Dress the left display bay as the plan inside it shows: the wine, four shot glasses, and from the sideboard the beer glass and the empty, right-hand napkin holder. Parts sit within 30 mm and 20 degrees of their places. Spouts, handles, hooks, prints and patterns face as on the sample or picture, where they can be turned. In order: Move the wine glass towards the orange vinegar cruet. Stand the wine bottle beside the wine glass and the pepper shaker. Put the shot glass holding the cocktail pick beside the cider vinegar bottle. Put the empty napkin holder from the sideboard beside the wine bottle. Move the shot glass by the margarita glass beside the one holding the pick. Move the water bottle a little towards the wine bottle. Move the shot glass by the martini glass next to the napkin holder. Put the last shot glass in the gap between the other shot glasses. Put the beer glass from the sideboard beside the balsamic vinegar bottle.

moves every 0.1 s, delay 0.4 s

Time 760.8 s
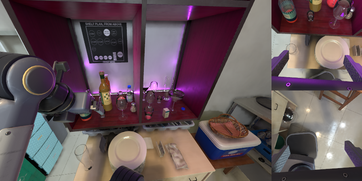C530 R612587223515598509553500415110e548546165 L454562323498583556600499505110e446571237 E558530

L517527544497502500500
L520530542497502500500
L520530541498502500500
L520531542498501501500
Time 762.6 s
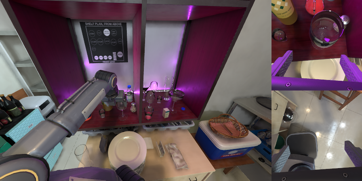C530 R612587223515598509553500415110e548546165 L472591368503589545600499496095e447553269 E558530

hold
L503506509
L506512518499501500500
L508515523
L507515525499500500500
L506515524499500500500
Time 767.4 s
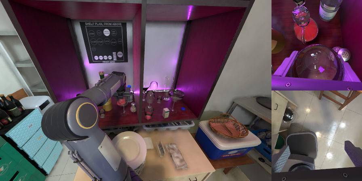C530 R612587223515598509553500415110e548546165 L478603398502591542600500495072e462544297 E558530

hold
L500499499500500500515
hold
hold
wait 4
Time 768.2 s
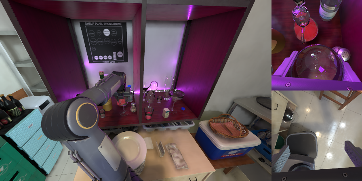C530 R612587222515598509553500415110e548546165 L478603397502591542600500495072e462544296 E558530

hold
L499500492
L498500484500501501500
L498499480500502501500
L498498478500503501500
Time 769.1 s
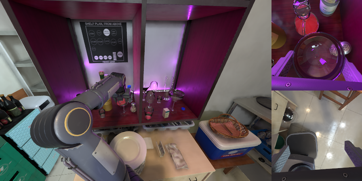C530 R612587222515598509553500415110e548546165 L477603390502591542600501492087e457546290 E558530

L485476471501508501500
L480469483501508500500
L475464496501507499500
L470459504502506498500
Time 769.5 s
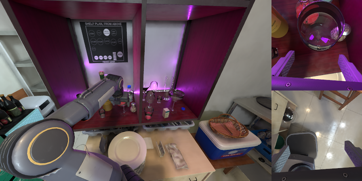C530 R612587223515598509553500415110e548546165 L475599376504591542599503484087e448550277 E558530

L467458508503506498500
L466460511505506498500e492503514
L466464517505506499500e493503521
L467470523506506499500
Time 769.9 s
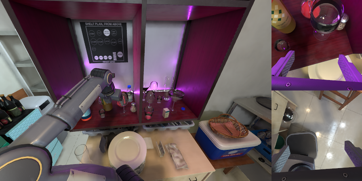C530 R612587223515598509553500415110e548546165 L464583372510589544596502474087e443554274 E558530

L475480526505506498500
L483488524504505498500
L492494514503502500500
hold
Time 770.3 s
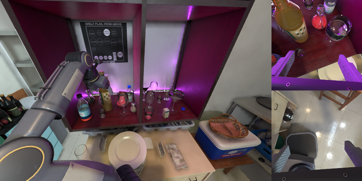C530 R612587222515598509553500415110e548546165 L450568379517586549594502465087e441555282 E558530

L500499499
L500500499500500500500
hold
hold
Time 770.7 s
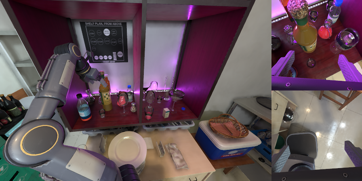C530 R612587222515598509553500415110e549546165 L445565386520583551592502460087e441555289 E558530

L500499509501502499463
L498499519502503499500
L497500527502505498500
L496501529503507497500
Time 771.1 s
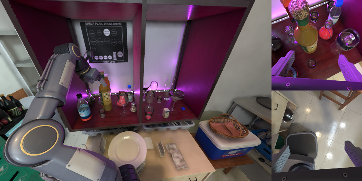C530 R612587222515598509553500415110e549546165 L445565386520583551592502460087e440555289 E558530

L497501527504507497500
L499501522504506498500
L502501519504505498500
L504501518503504498500
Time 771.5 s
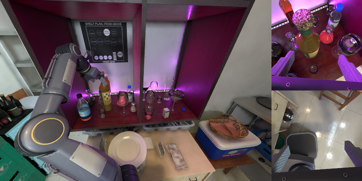C530 R612587222515598509553500415110e548546165 L444565395526582552589501455087e440557300 E558530

L505501517503504499500
L506501515502503499500
L504500508
hold
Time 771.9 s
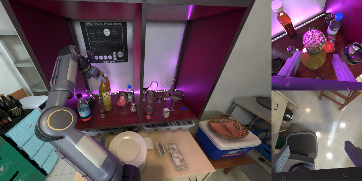C530 R612587222515598509553500415110e548546165 L444566405534578553585500447051e439561309 E558530

hold
hold
hold
hold
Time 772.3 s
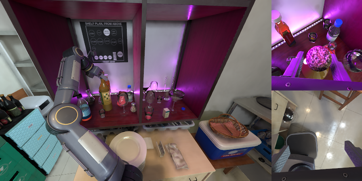C530 R612587222515598509553500415110e549546165 L445566410537576553583500444050e439563313 E558530

hold
hold
L500499498500500500460
hold
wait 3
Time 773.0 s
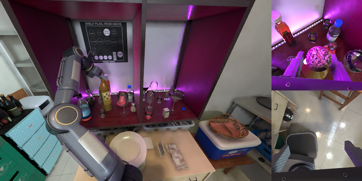C530 R612587222515598509553500415110e548546165 L445566410536576554583500444050e439563313 E558530

hold
hold
hold
hold
hold
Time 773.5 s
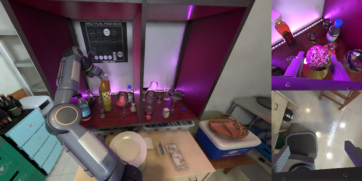C530 R612587222515598509553500415110e549546165 L445566409536576554583500444034e439563313 E558530

hold
hold
L501491499
L501483499501500500500
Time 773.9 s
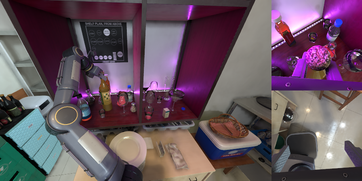C530 R612587222515598509553500415110e548546165 L445566409536576554583500444030e439563313 E558530

L506474497
L511469491
L516465483
L519464476501501500500
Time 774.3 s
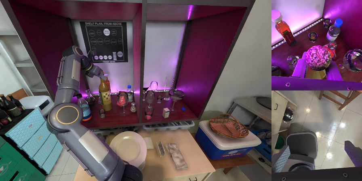C530 R612587222515598509553500415110e549546164 L445564409536577553583500444030e441562315 E558530

L515469468501502500500
L510474460501503500500
L507484457501504500500
L510492457501504500500
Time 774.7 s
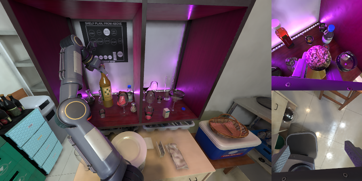C530 R612587222515598509553500415110e548546164 L452549402537576553582500443030e447558315 E558530

L519500458500504500500e485502454
L529506456500505500500e482506454
L539510461500506500500e485509460
L544512470500505500500e491507470
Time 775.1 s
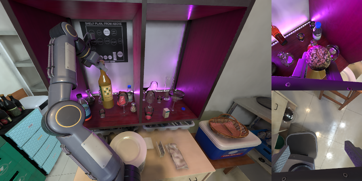C530 R612587222515598509553500415110e549546165 L456545387539576552580500440030e446553301 E558530

L548515483500505500500e496504482
L549518494500505500500
L542516509500504500500
L533512520
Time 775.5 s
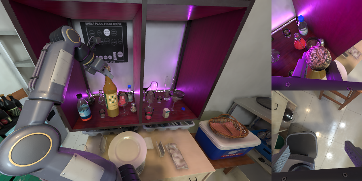C530 R612587222515598509553500415110e549546165 L474551371543576549575501434030e440556284 E558530

L524508524
L515504521
L509503517
L506504512500500500500
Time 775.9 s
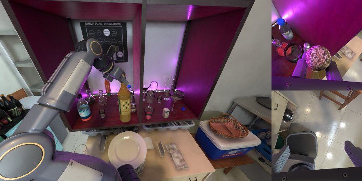C530 R612587222515598509553500415110e548546165 L489558375545576547572500430030e441555285 E558530

L503507506
L501508502
L499505499
hold
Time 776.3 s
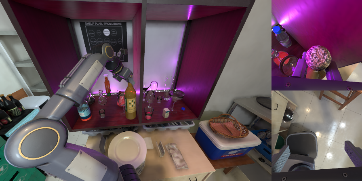C530 R612587222515598509553500415110e548546164 L495562383545576547572500430030e445552290 E558530

hold
hold
hold
L500499498
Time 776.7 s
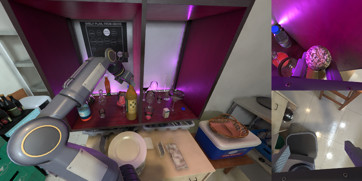C530 R612587222515598509553500415110e548546165 L495565384545576547572500430030e444553290 E558530

L500501498
L499502498
L499502498
L500503498
